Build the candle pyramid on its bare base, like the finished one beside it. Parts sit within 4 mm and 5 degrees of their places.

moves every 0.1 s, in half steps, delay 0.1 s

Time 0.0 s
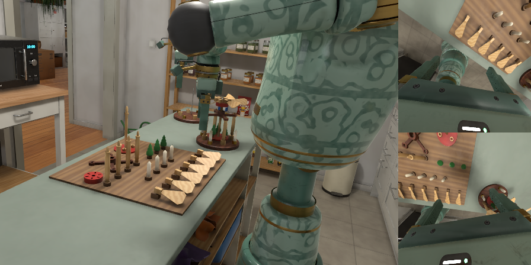C517 R485554569500600499497501600110e552491597 L507562473499600501497499600110e497499402

hold
L500500492
L501498482
L499498462
L497498441
L496496417
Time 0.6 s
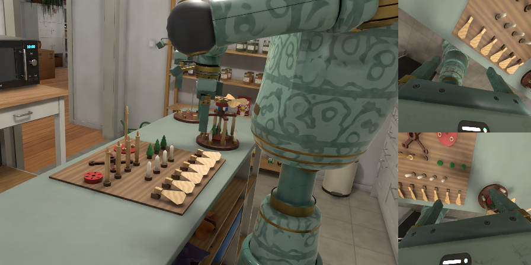C517 R485554569500600499497501600110e552491597 L507562468499600501497499600110e497499398

L496496403e515496402
R502498499 L496496394e525498395
L494496394499500498500e532492395
L494494394e540490395
L495496392
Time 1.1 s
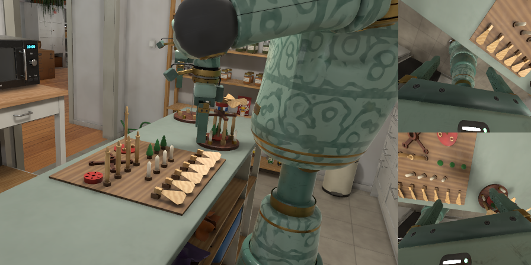C517 R486554569500600499497501600110e552491597 L505561443500600501497499600110e502497373

R500498500 L496496401
L495496411
L497498432
L499498456
L499498477
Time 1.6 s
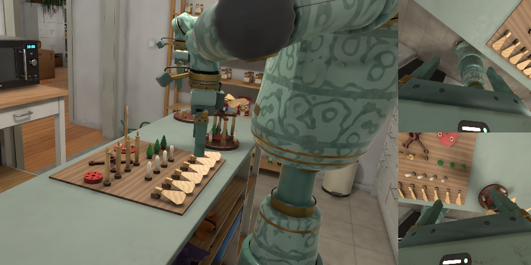C517 R486554569500600499497501600110e552491597 L504560420500600501497499600110e514494350

hold
hold
hold
B498500505
B494501518
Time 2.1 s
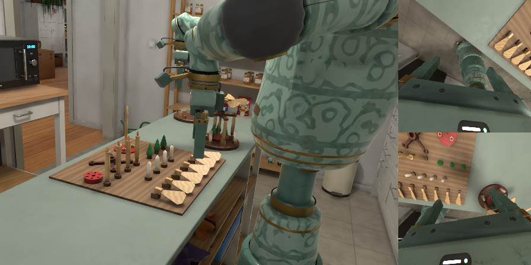C517 R485554569500600499497501600110e552491597 L504560418500600500497500600110e516494348

B488502535
B483502550
B479502561
B477502568
B476502569
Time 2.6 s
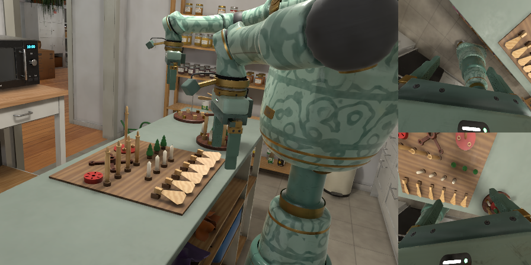C517 R477554552500600499481501598110e541491592 L519560407500600500481500598110e539494340

B478502565
B481502555
L500500500 B486502541
B492501525
hold
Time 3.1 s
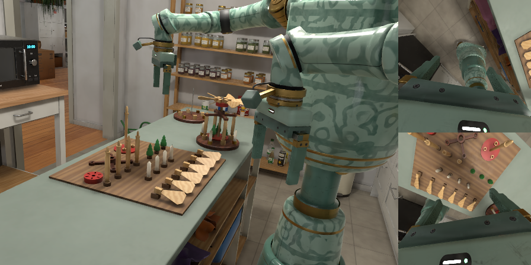C517 R472554531500600500462500592110e525491581 L541560396500600500463500593110e576494334

hold
hold
hold
hold
hold
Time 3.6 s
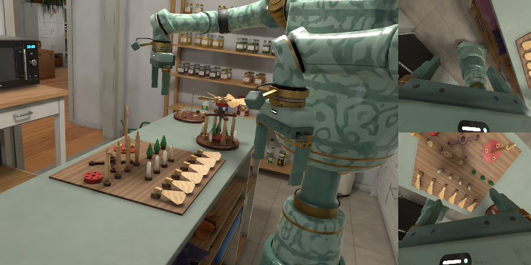C517 R471554530500600499461501592110e523491580 L541560396500600500462500592110e578494334

hold
hold
R500506500e500506500 L500506500e498502499
R502520501e498518499 L502520501e494510498
R502538501e498532501 L502536501e492524498
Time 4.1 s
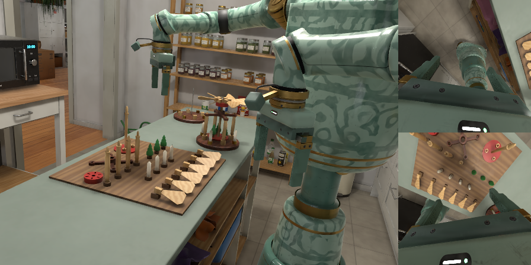C517 R471555530500600499461501592110e523491580 L541561396500600500462500592110e578494334

R500550500e498540501 L500550500e492536498
R498554499e496544499 L498556499e492540500
R500548500e496540499 L500550500e492538498
R502544501e498538501 L502544501e492538498
R502540501e498536501 L502540501e493538496
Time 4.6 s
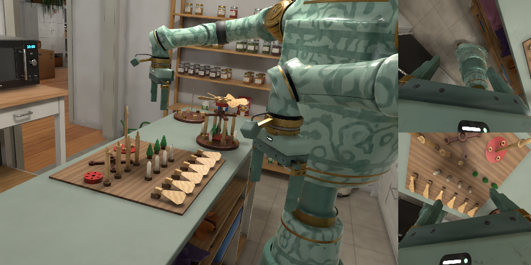C517 R471568530500600500461501592110e523501580 L541574396500600500462500592110e576503334

R501542498e498538501 L500542500e492538498
R501540498e498536501 L500540500e492536498
R500540500e498536501 L500540500e490534497
R501532502e498532501 L502532501e491530495
R502520501e499524502 L502520501e491518495
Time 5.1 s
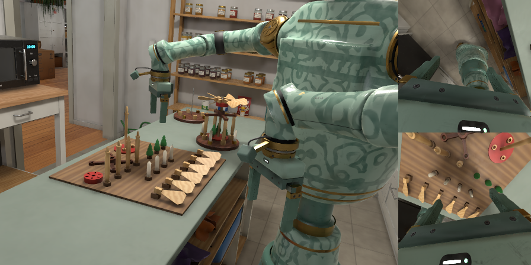C517 R471579530500600499461501592110e522510580 L541585396500600500462500592110e574512333

Le494504498
hold
hold
hold
hold
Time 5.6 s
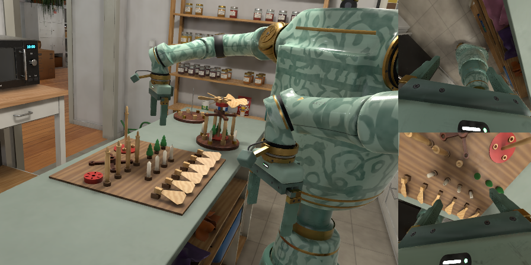C517 R471580530500600499461501592110e522513580 L542586396500600500462500592110e573514333

R496488505
R491478516
R477474541
R462478564500498500460
R446480582500498500460
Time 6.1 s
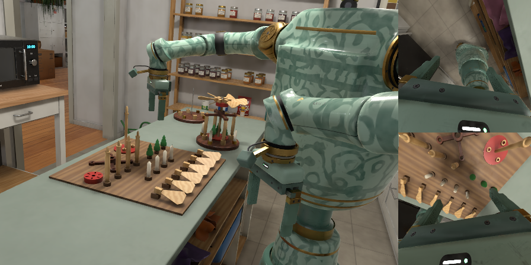C517 R467576535500600499461501592109e523511581 L542586396500600500462500592110e573514333

R434484587502498501460
R421486576502498501460
R410488563502498501469
R408492550
R417500540502498501500
